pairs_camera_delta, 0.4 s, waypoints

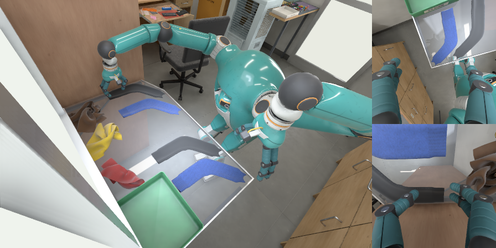R -362 -173 915, -17 55 82, -76 46 -47, 62, tips 0 -39 145, 12 39 147, -12 39 147. L 188 83 521, -12 61 78, -33 -77 55, 126, tips 0 75 145, 12 -74 147, -12 -74 147. Base. Camera 1574, 12 -61 -78

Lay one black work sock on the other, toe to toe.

R: position x=-14 y=-3 z=+21 rotation rx=-0.6 ry=+0.4 rz=-0.5 grip=-25 thumb thumb_x=+0 thumb_y=+12 thumb_z=+0 index index_x=+0 index_y=-12 index_z=+0 middle middle_x=+0 middle_y=-12 middle_z=+0 | L: position x=+0 y=+0 z=+0 | base forward=+0 left=+0 turn_left=+0.0
